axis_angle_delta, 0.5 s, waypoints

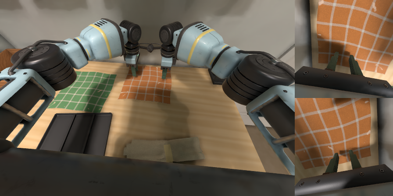R 654 -47 33, 0 0 -100, 100 -5 0, 33. L 666 116 28, -1 0 -100, -100 5 1, 34. Base. Head 5 55. Camera 207 6 431, 57 5 -82, 9 -100 0

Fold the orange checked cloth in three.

right position: 0.5 0.0 -0.3; rotation: -0.27 -0.93 -0.25 0.2
left position: 0.5 0.0 -0.3; rotation: -0.11 0.98 -0.19 0.1
base: 0.0 0.0 0.0
